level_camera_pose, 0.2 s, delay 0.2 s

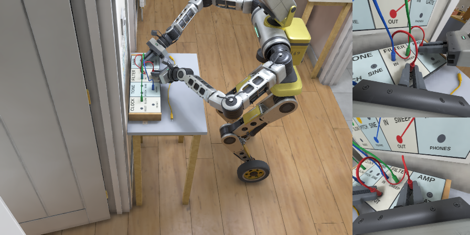R -94 1228 1405, -69 49 -54, -62 0 79, 10. L -35 1226 1320, -70 48 53, 61 0 80, 9. Base. Camera 1293, 5 76 64, 100 -6 0
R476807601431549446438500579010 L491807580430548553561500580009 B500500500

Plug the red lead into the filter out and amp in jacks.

R478813602433552447438500579000 L492813579432552551560500580000
